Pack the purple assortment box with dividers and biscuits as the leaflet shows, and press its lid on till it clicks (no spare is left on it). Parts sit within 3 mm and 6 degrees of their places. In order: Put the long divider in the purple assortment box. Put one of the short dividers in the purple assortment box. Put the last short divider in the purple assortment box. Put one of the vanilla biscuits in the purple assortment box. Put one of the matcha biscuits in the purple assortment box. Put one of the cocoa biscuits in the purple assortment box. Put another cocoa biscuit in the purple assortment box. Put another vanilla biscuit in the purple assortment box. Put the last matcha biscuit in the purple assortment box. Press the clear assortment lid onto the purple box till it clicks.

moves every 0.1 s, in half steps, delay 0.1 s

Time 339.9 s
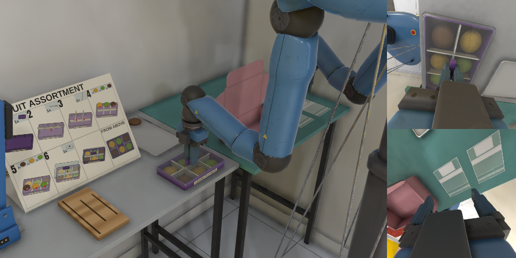C530 R605684641500600500589500545094e639645565 L503705548500600500427500569017e557656482

L502488498
L502474498
L500454498
L500440496
L500448496
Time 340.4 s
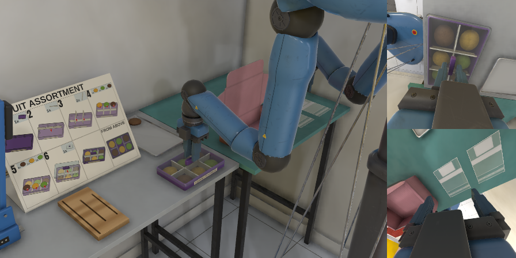C530 R605684641500600500589500545094e639645565 L503697548499600500427499569030e556655484

L502466496
L502484496
hold
hold
hold
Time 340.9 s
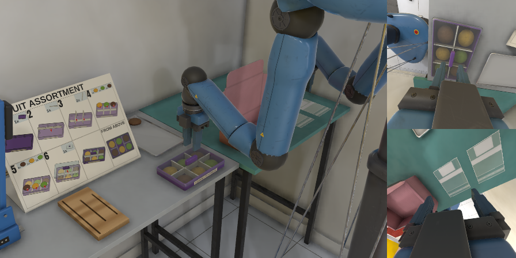C530 R605684641500600500589500545094e639646565 L503690548500600500427500569030e555655485

L484500492500506500530
L464500487500512500500
L435500478500520500500
L411498470500530500500
L399496469500534500500
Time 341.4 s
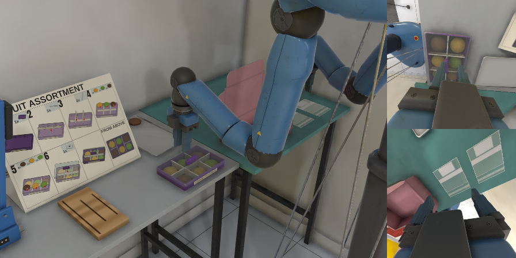C530 R606684641500600500589500545094e639646565 L490689544500600500439500579039e549654488

L403498469500532500500
L427498474500524502500
L453498481500516502500
L478498491
hold
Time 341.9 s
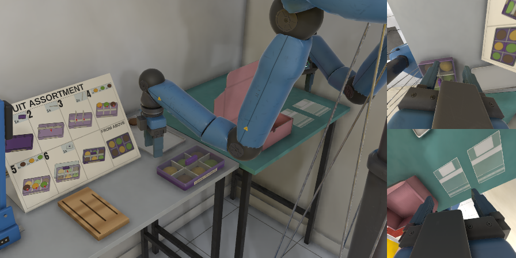C530 R605684641500600500589500545094e639646565 L473688539500600500456500590060e539652492

hold
hold
hold
hold
hold
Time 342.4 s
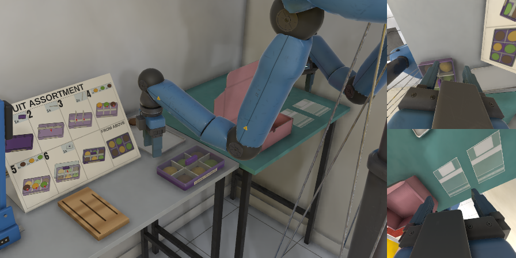C530 R605684641500600500589500545094e639646565 L473688539500600500455500589060e539652492

hold
hold
hold
hold
